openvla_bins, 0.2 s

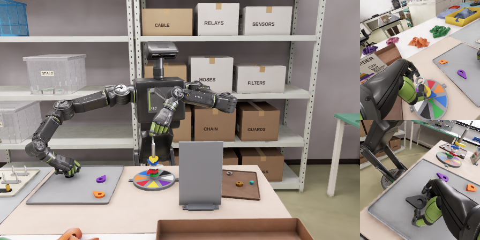R -543 264 1424, -5 79 60, 99 -5 15, 31, tips 16 15 107, 16 78 108, 6 44 74, -10 40 66, -22 39 60. L -126 70 1321, -37 88 30, 18 -25 95, 13, tips 17 -27 107, 17 -65 108, 6 -45 63, -10 -42 56, -22 -42 51. Base. Camera 642, 0 -96 -26

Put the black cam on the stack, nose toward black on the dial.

130 128 128 128 128 128 82 128 128 128 128 128 128 128 128 128 128 128 128 128 128 128 129 128 129 128 128 128 0 128 128 128 128 128 128 128 128 128 128 128 128 128 128 128 128 128 128
